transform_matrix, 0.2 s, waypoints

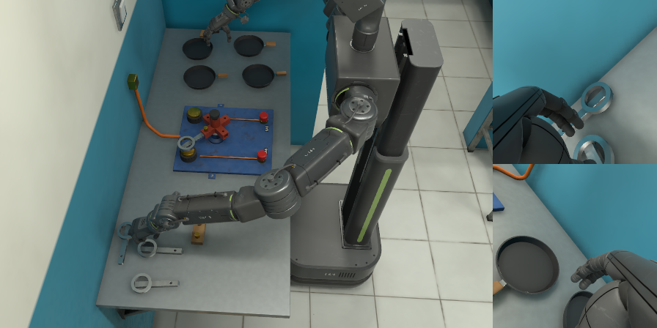R 502 -393 117, 0 0 -100, 97 26 0, 68, tips 13 -1 105, 20 80 105, 5 80 105, -8 34 55, -18 33 50. L 644 420 58, 0 -1 -100, -100 4 0, 35, tips 13 -16 104, 20 -62 106, 5 -63 106, -8 -34 56, -18 -33 50. Base. Camera 321 1041 1279, 3 -59 -81, -100 -5 0
right matrix: -0.256 0.967 0.004 0.502 0.967 0.256 0.001 -0.393 0.000 0.004 -1.000 0.117; gripper: 0.068; thumb: 0.013 -0.001 0.105; index: 0.020 0.080 0.105; middle: 0.005 0.080 0.105; ring: -0.008 0.034 0.055; little: -0.018 0.033 0.050
left matrix: -0.041 -0.999 -0.003 0.644 -0.999 0.041 -0.008 0.420 0.008 0.002 -1.000 0.058; gripper: 0.035; thumb: 0.013 -0.016 0.104; index: 0.020 -0.062 0.106; middle: 0.005 -0.063 0.106; ring: -0.008 -0.034 0.056; little: -0.018 -0.033 0.050
base: 0.000 0.000 0.000

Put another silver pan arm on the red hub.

right matrix: -0.256 0.967 0.004 0.502 0.967 0.256 0.002 -0.393 0.001 0.004 -1.000 0.117; thumb: 0.013 -0.001 0.104; middle: 0.005 0.079 0.105; little: -0.017 0.033 0.051
left matrix: -0.004 -1.000 -0.005 0.650 -1.000 0.004 0.001 0.437 -0.001 0.005 -1.000 0.055; gripper: 0.034; thumb: 0.012 -0.016 0.104; middle: 0.005 -0.062 0.106; ring: -0.008 -0.034 0.055; little: -0.018 -0.033 0.049
